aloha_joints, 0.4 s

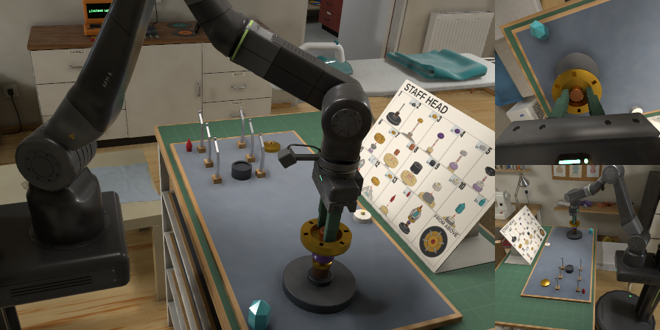R joints 26 39 76 0 66 164, 513 -297 1015, -1 0 -100, 18 98 0, 32. Torso joints 490. Base. Camera 146 -908 1539, 28 82 -50, 95 -30 4
[0.457, 0.681, 1.322, -0.003, 1.147, 2.866, 0.29, 0.490, 0.000, 0.000, 0.000]

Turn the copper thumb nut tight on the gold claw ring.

[0.456, 0.672, 1.326, -0.002, 1.149, 2.132, 0.29, 0.490, 0.000, 0.000, 0.000]
